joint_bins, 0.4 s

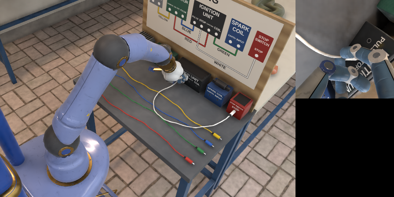R joints 22 27 24 105 -31 19 24, 642 -19 33, 55 0 -84, 84 0 55, 16, tips 0 28 100, 9 -5 139, -8 -5 139. Torso joints 377. Base. Camera -163 -535 910, 52 44 -73, 69 -72 5

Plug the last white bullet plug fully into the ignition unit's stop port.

128 126 128 131 128 126 128 1 128 128 128 129 128 129 128 128 128 128 128 128 128
